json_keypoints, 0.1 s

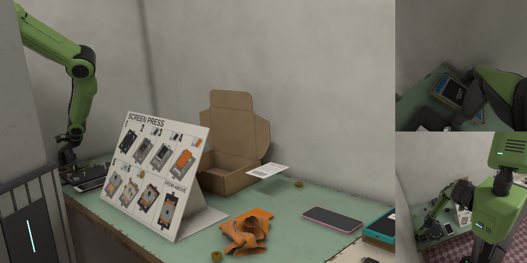R 188 -514 14, 2 -2 -100, 94 -35 2, 79, tips 15 0 124, 24 94 125, 6 94 125, -10 40 66. Base. Camera -997 624 528, 45 -86 -26, -89 -44 -10
{"arm": {"points": [186.1, -512.3, 134.2, 142.0, -497.1, 13.1, 234.2, -531.6, 15.3], "thumb": [14.6, 0.0, 124.0], "index": [23.5, 93.5, 125.2], "middle": [6.0, 93.5, 125.3], "ring": [-10.1, 40.0, 66.3]}, "base": [0.0, 0.0, 0.000]}

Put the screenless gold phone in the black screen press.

{"arm": {"points": [186.0, -512.6, 132.0, 142.1, -497.6, 11.0, 233.9, -531.9, 13.1], "thumb": [15.0, 1.0, 124.5], "middle": [6.0, 93.7, 125.3]}}
